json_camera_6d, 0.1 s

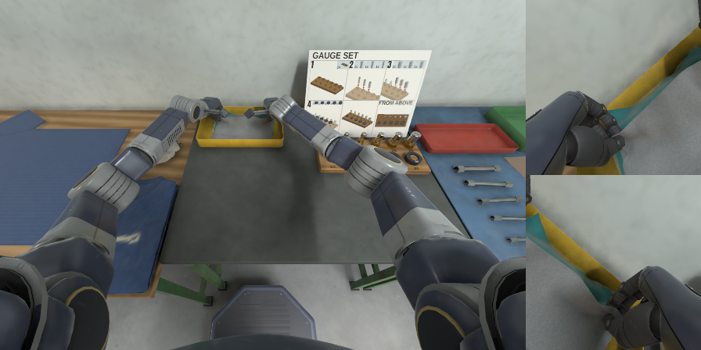R 21 -226 823, -5 33 94, -15 -94 32, 0, tips 16 44 121, 20 58 125, 4 56 125, -13 52 122, -28 54 109. L -180 -227 823, 6 34 94, -17 93 -33, 0, tips 19 -48 123, 20 -62 124, 4 -47 125, -13 -51 121, -28 -52 109. Base. Head 0 54. Camera 582, 0 -58 -82
{"right": {"position": [0.021, -0.226, 0.823], "rotation": [-0.988, 0.120, -0.096, -0.145, -0.936, 0.322], "gripper": 0.000, "thumb": [0.016, 0.044, 0.121], "index": [0.020, 0.058, 0.125], "middle": [0.004, 0.056, 0.125], "ring": [-0.013, 0.052, 0.122], "little": [-0.028, 0.054, 0.109]}, "left": {"position": [-0.180, -0.227, 0.823], "rotation": [0.984, 0.137, -0.111, -0.166, 0.931, -0.325], "gripper": 0.000, "thumb": [0.019, -0.048, 0.123], "index": [0.020, -0.062, 0.124], "middle": [0.004, -0.047, 0.125], "ring": [-0.013, -0.051, 0.121], "little": [-0.028, -0.052, 0.109]}, "base": [0.000, 0.000, 0.000], "head": [0.001, 0.950]}

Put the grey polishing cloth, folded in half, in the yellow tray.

{"right": {"position": [0.022, -0.227, 0.823], "rotation": [-0.988, 0.121, -0.096, -0.146, -0.936, 0.320], "gripper": 0.017, "thumb": [0.015, 0.028, 0.123], "index": [0.021, 0.067, 0.125], "middle": [0.004, 0.068, 0.125], "ring": [-0.013, 0.066, 0.122], "little": [-0.028, 0.068, 0.110]}, "left": {"position": [-0.180, -0.227, 0.824], "rotation": [0.984, 0.138, -0.110, -0.166, 0.933, -0.319], "gripper": 0.015, "thumb": [0.015, -0.029, 0.124], "index": [0.021, -0.069, 0.125], "middle": [0.004, -0.065, 0.126], "ring": [-0.013, -0.065, 0.122], "little": [-0.029, -0.069, 0.110]}, "base": [0.000, 0.000, 0.000], "head": [0.001, 0.950]}
